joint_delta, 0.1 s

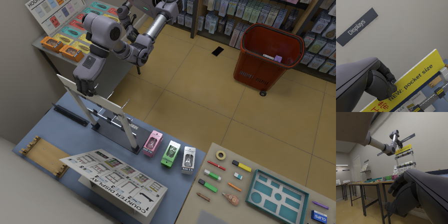R joints -60 14 138 100 -60 -56, 79 -39 53, -16 87 -46, 76 41 50, 22, tips 15 28 124, 22 66 125, 5 65 126, -11 40 66, -27 37 59. L joints 72 13 84 3 -102 1, 670 390 469, 28 8 -96, -94 -15 -29, 0, tips 15 -41 122, 21 -55 126, 5 -55 126, -11 -55 123, -29 -51 108. Torso joints 428. Base. Camera 774 895 1072, -34 -33 -88, -69 72 -1

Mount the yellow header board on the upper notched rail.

R500500500500500500500t500500500i500500500m500500500r500500500l500500500 L493502503502504501500t504468481i498523488m500509496r500505498l499500500
